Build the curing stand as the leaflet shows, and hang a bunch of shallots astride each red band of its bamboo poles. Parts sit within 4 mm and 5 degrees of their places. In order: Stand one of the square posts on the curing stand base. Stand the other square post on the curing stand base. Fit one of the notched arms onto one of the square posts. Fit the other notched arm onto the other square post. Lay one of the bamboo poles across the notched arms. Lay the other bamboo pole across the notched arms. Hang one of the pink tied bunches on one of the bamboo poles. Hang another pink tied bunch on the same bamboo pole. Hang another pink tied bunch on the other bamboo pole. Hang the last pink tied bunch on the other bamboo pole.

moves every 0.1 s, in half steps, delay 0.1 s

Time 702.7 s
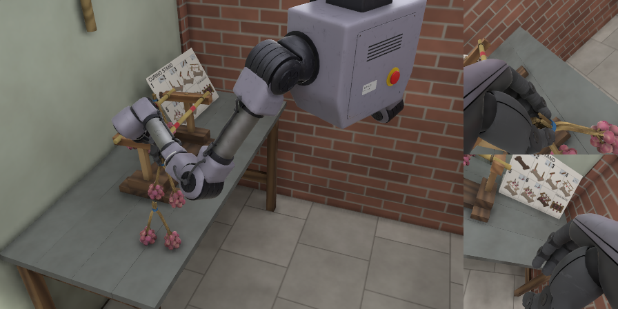C534 R560695648499600498432501573030t515524624i522569625m505569625r487570622l467570610e621685575 L432712548500600500449500414010t515465624i522439625m505442626r489446622l470445610e473679471

L468390517498494499500
L471394520498494499500
L473394530501494498500
L480400540501494498500
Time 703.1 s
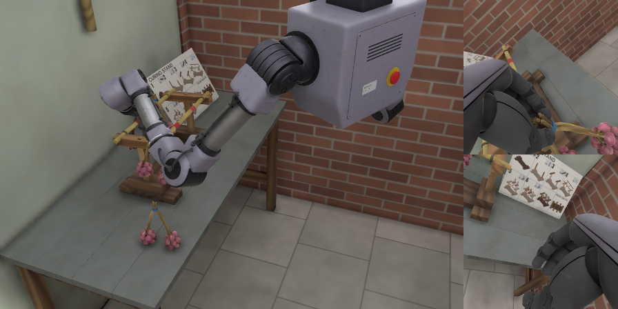C534 R560695648499600498432501573030t515524624i522569625m505569625r487570622l467570610e621685575 L426689552500600500453500412010t515465624i522440625m505442626r489446622l470445610e462672475

L490412562501492498500
L502434582501490498500
L514452600500490500500
L522466606500492500500
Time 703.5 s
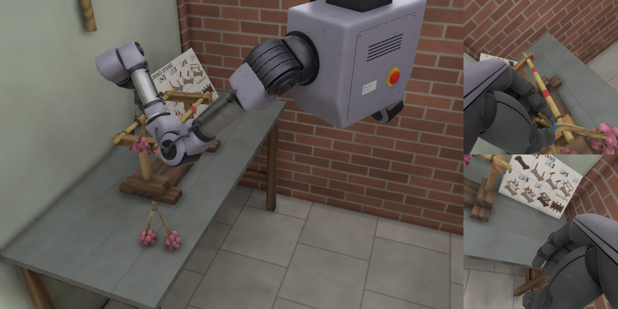C534 R560695648499600498432501573030t515524624i522569625m505569625r487570622l467570610e620685575 L425672568501600501459502409010t515465624i522440625m505442626r489446622l470445610e460666498

L528478611500492500500
L530488608502492501500
L533496610502492501500
L533500608502492501500
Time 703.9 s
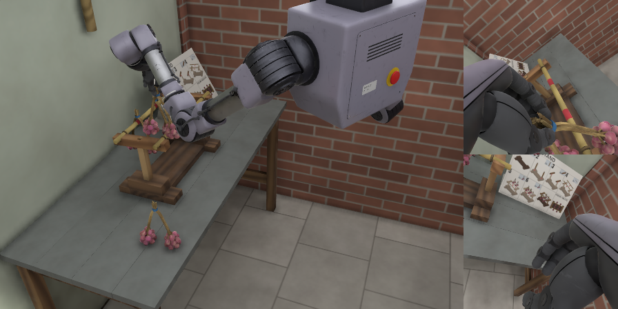C534 R560695648499600498432501573030t515524624i522569625m505569625r487570622l467570610e620685575 L430669588502600502464502407009t515465624i522440625m505442626r489446622l470445610e467662517

L529500597502492501500
L527500587502492501500
L519500568
L515500548502496501500
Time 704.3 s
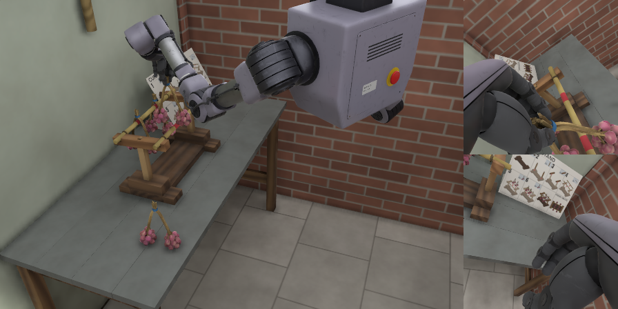C534 R560695648499600498432501573030t515524624i522569625m505569625r487570622l467570610e620685575 L436669608502600502469503405009t515465624i522440625m505442626r489446622l470445610e477654535

L507500526
Lm500506497
hold
hold
